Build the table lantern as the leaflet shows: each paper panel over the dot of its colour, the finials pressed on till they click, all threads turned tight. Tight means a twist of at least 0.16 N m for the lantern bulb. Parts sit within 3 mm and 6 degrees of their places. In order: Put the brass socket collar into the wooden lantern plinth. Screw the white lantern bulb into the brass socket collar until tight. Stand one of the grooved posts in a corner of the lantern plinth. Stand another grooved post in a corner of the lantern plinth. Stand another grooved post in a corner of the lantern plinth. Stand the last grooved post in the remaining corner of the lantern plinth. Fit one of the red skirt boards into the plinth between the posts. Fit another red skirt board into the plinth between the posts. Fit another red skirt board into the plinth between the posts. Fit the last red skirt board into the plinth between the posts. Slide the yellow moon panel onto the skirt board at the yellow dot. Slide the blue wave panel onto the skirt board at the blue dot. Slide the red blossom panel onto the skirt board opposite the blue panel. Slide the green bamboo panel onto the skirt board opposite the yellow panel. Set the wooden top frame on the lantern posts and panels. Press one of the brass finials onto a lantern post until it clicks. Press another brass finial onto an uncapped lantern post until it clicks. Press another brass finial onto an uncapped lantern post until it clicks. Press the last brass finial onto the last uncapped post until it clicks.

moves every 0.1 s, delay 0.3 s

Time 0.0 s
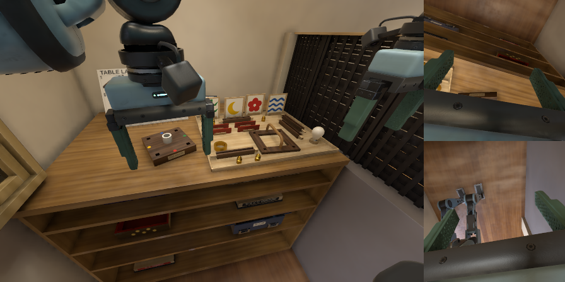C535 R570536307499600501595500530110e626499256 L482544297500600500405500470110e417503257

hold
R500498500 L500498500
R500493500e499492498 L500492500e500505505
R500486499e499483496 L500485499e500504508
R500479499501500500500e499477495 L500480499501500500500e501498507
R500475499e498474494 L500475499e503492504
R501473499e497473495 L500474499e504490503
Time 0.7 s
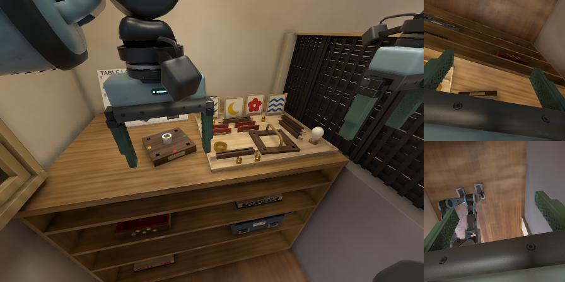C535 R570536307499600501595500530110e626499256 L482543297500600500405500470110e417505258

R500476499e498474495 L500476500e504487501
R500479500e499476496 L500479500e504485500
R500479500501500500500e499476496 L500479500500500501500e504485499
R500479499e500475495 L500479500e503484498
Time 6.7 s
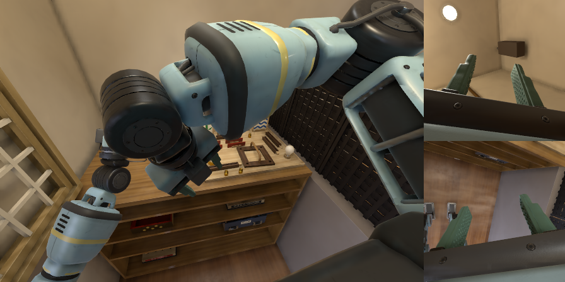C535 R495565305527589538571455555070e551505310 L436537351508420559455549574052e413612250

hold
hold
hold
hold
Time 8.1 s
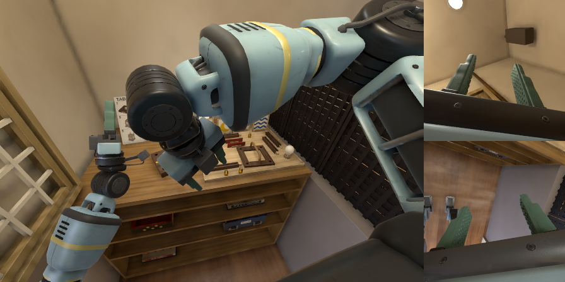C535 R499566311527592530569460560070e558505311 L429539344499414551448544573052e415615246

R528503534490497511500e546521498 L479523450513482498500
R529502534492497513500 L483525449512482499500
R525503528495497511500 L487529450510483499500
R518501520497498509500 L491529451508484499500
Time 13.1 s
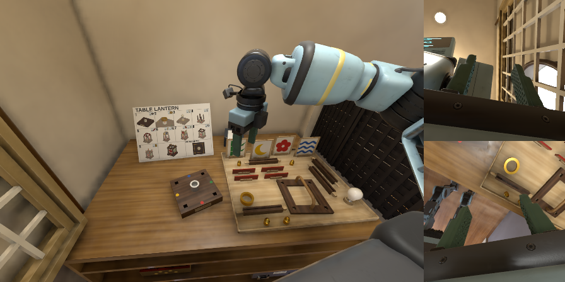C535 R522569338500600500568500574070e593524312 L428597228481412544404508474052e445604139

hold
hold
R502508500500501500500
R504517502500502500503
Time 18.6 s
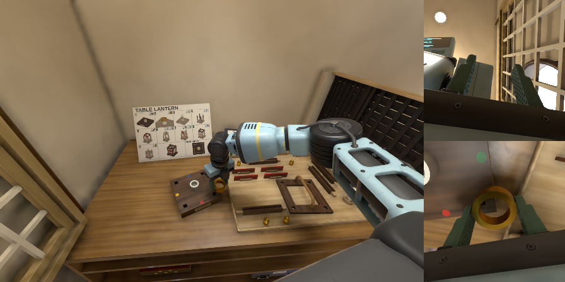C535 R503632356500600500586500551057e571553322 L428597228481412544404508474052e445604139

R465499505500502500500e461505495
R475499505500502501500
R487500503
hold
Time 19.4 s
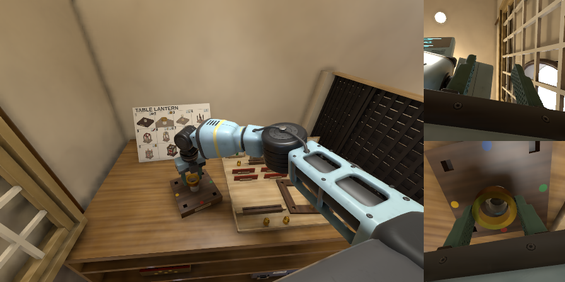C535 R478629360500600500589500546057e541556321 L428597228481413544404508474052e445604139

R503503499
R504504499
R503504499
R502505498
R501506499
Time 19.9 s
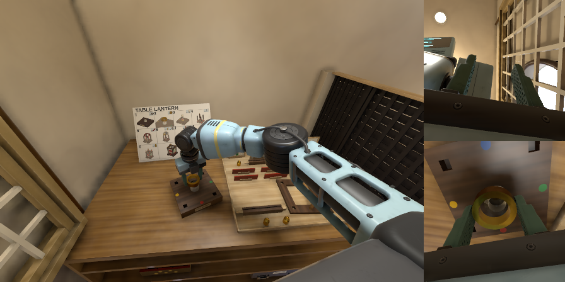C535 R479630360500600500589500546057e542556321 L428597228481413544404508474052e445604139

R501506500
R500505500
R500505500
R500505500
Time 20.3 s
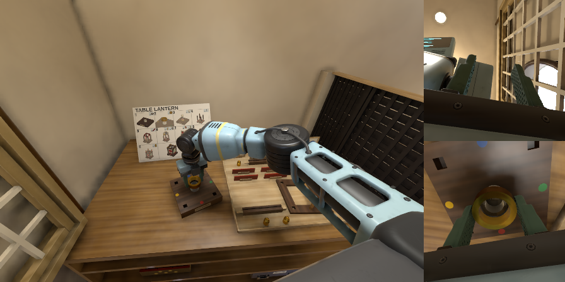C535 R480632359500600500589500546057e543557321 L428597228481413544404508474052e445604139

R500506500
R499506500
R499506500
R500505500
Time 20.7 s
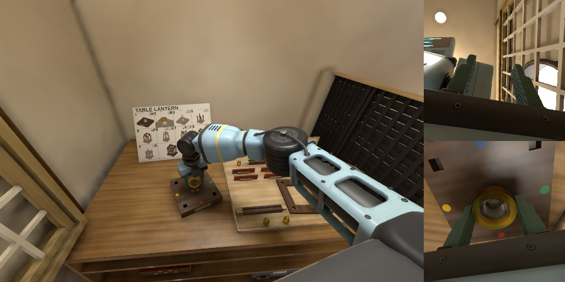C535 R480634359500600500589500546057e543559321 L428597228481413544404508474052e445604139

R500505500
R500505500
R500506500
R500506500
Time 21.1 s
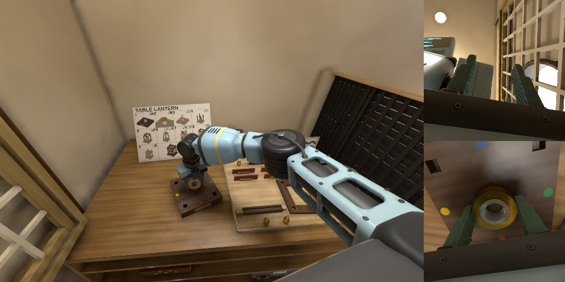C535 R479637359500600500589500546057e542560320 L428597228481413544404508474052e445604139

R500506500
R500506500
R500500500
hold
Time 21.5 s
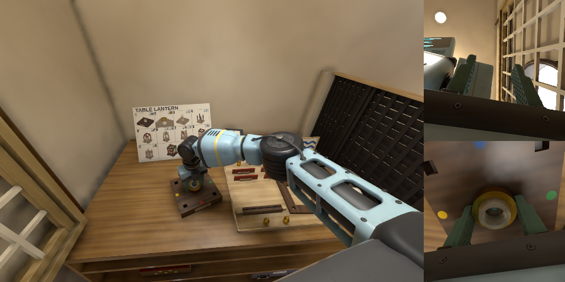C535 R479639359500600500589500546057e541562320 L428597228481413544404508474052e445604139

hold
hold
hold
hold
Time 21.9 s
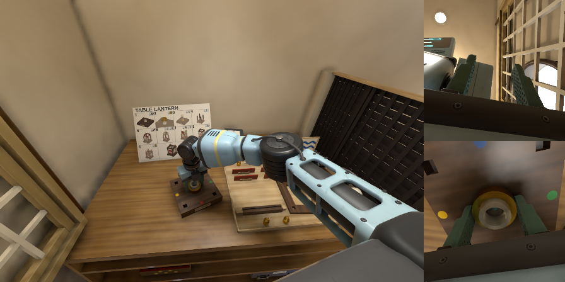C535 R479639359500600500589500546057e541562320 L428597228481413545404508474052e445604139

R500500500500500500515
hold
hold
hold
R501500500
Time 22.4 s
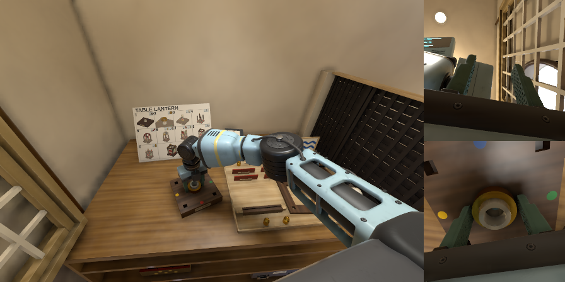C535 R479639359500600500589500546071e541562320 L428597228481413544404508474052e445604139

hold
R500500500
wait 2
R500491500
R502482500
R512476499
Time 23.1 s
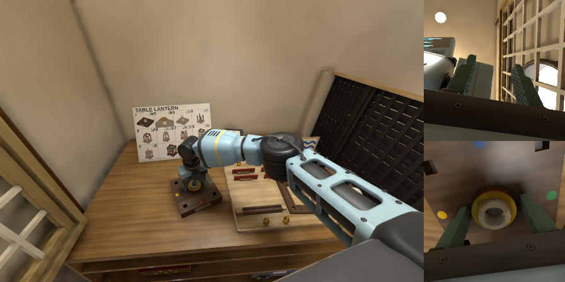C535 R479639359500600500589500546072e542562320 L428597228481413544404508474052e445604139

R524477497
R539484497500499500500
R548492496e550488503
R552497495499499500500e551490499
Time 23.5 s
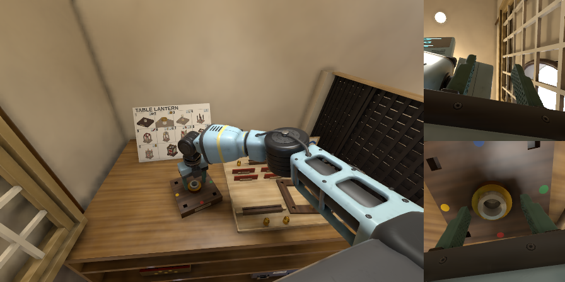C535 R481633359500600500589500546072e546558321 L428597228481413544404508474052e445604139

R553497496499498500500e550492496
R553499495e549495493
R553500495500499500500e548496490
R552498496500499500500e546495487
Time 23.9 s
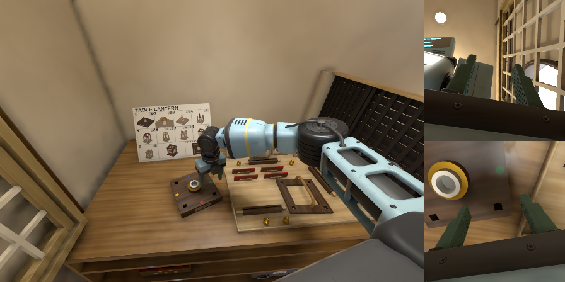C535 R500628357500600500588500547072e566553323 L428597228481412544404508474052e445604139

R553498495e544496484
R552499495499499499500e542497482
R552498496e540497480
R553499495500499499500e539498477
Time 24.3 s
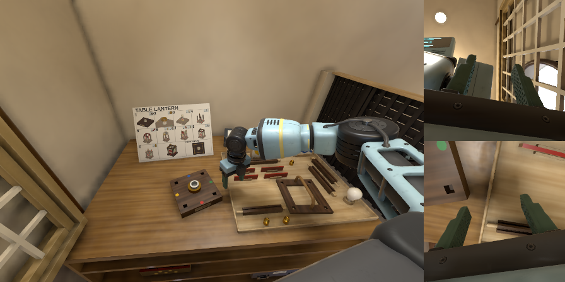C535 R523628355499600501587500549072e587551318 L428597227481413545404508474052e445604139

R553498495500499500500e537498475
R552498495499498500500
R552499495
R552498495
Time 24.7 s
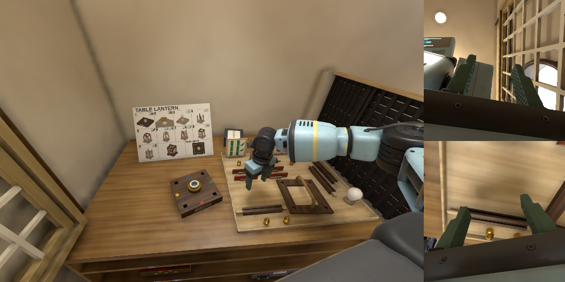C535 R546627353500600501586500550072e605549309 L428597227481413545404508474052e445604139

R553498495500499500500
R553499495
R552499496500499499500
R552499496500499499500
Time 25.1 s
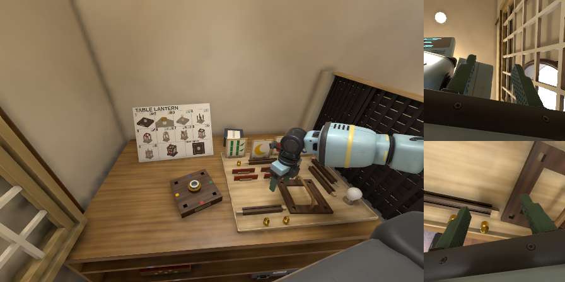C535 R569626351500600500585500552072e619550298 L428597228481413545404508474052e445604139

R552498495
R553498494500499500500
R553499495
R552500495499499500500
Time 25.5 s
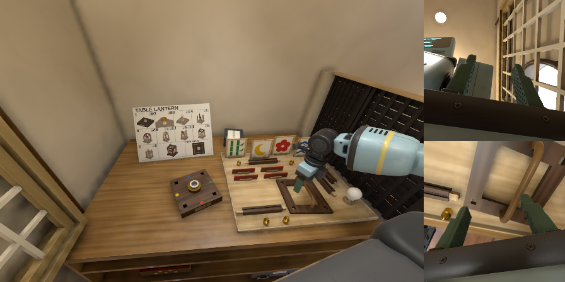C535 R591626349500600500584500554072e629550285 L428597228481413545404508474052e445604139

R552499496
R552499496500499500500
R551500495
R549500495500499499500
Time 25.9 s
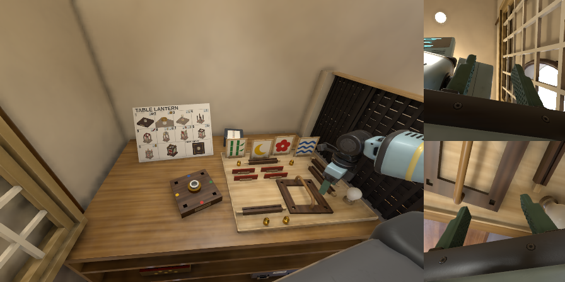C535 R614625347500600500584500555072e635551275 L428597228481413544404508474052e445604139

R544500496
R534500497500499500500
R524500498
R512500499
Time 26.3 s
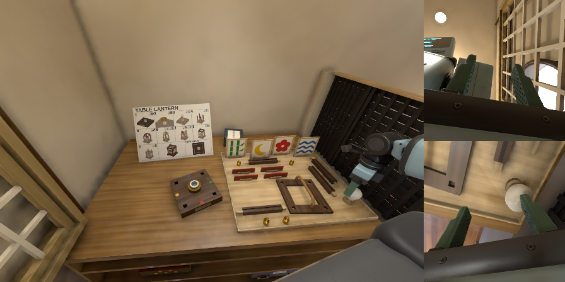C535 R636625345500600500583500556072e637551270 L428597228481413544404508474052e445604139

hold
R500500500
hold
R499501501
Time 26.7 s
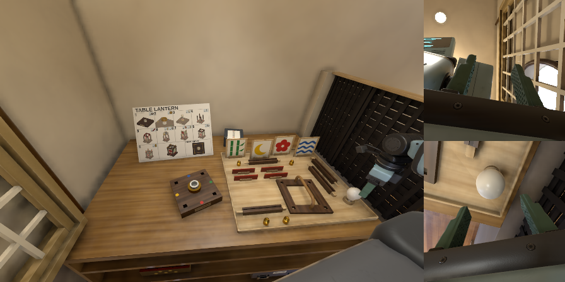C535 R647625344500600500582500557072e637551270 L428597228481413545404508474052e445604139

R496506505
R492513510
R491521511
R493525509
R496524505
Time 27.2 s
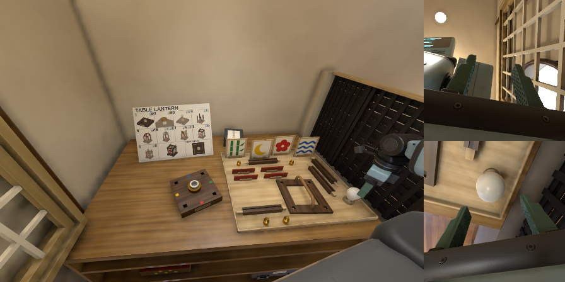C535 R646627345500600500582500557072e637551271 L428597228481412544404508474052e445604139

R499520502
R500512500
hold
R500500500
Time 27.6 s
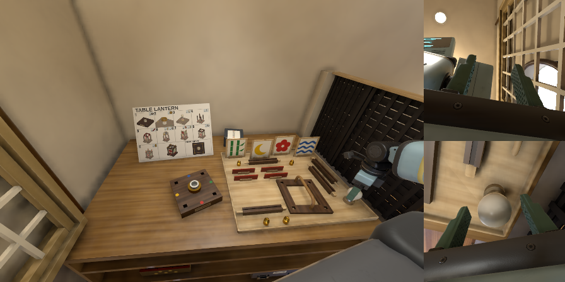C535 R644637348500600500582500557072e634553277 L428597228481413545404508474052e445604139

R500499500500500500460
R500500500500500500460
R500500500500499500460
R500500500500499500460
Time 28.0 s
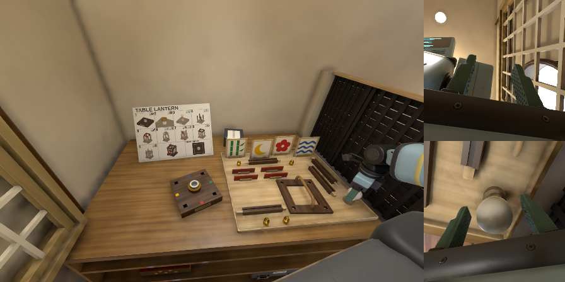C535 R644639348500600500582500557072e633554278 L428597228481413544404508474052e445604139

R500500500500500500490
R500500500500500500490
R500500500500500500490
hold
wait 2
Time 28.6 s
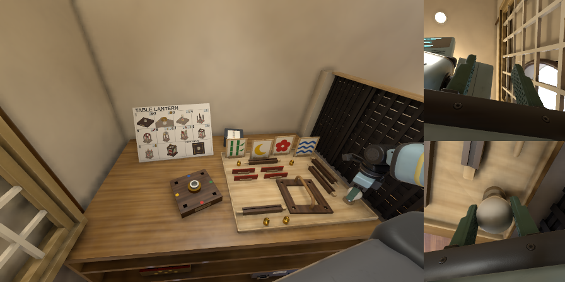C535 R644639348500600500582500557045e633554278 L428597228481413544404508474052e445604139

hold
R500491500
R499481500
R492475501
R484475501500499499500
R477480502500490500500
R473485502499481500500
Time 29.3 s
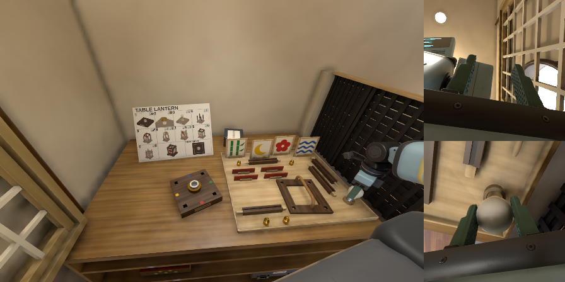C535 R644635348500600501582500557045e634553277 L428597228481413544404508474052e445604139

R467487502499477500500
R460486503500476500500
R456486503500476501500
R454487503500476501500
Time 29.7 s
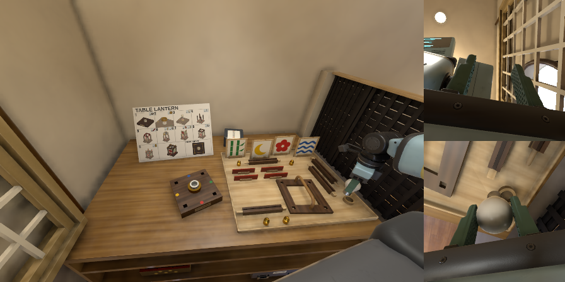C535 R635626349500600500573499568045e635551275 L428597228481413544404508474052e445604139

R453489503499476500500
R453490504499475500500
R454492504500475501500e491496517
R454493503500476501500
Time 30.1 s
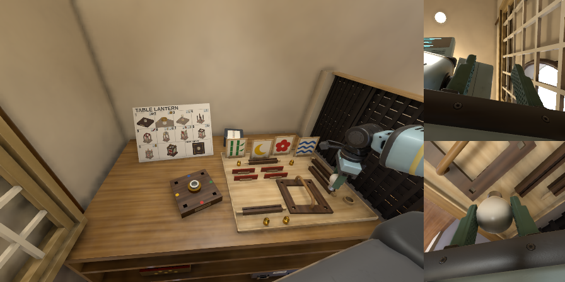C535 R616620350500600501544499590045e634551277 L428597228481413544404508474052e445604139

R454495503500476500500
R453497503500476500500
R453499503499476500500
R454500503499475501500
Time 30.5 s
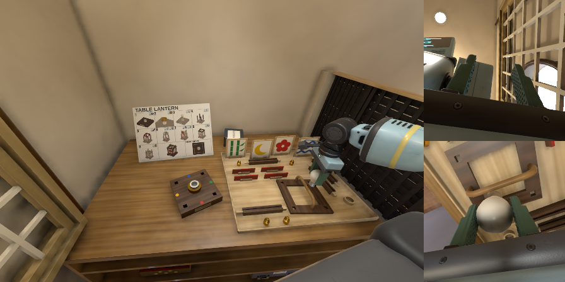C535 R596616351500600501508499600045e631549283 L428597227481413545404508474052e445604139

R454502503500475501500
R454502503500476500500
R453502503500476500500
R453502503500476501500e473499524
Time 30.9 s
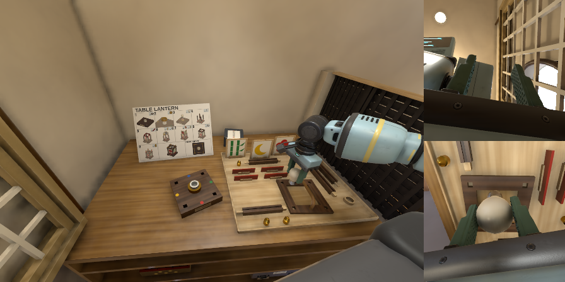C535 R576615352500600500472500596045e623549293 L428597227481413544404508474052e445604139

R454503503500475501500e471498523
R454502503500475500500
R454503503500476500500
R453502503500476500500
